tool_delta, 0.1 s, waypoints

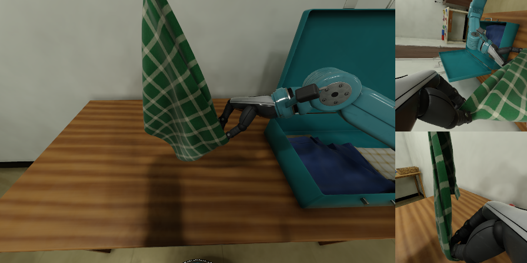R 60 258 242, -58 72 -39, -56 0 83, 0, tips 15 36 125, 21 50 126, 4 48 125. L -76 -33 294, -2 74 67, -100 0 -2, 0, tips 14 -40 125, 21 -51 126, 4 -50 125. Base. Head 0 46. Camera 478, 0 72 70, 100 0 0

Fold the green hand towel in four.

R499500504500501500500t501511497i499493498m500497499 L500500499500500500501t502487496i500509496m500504498 B500500500 E500496
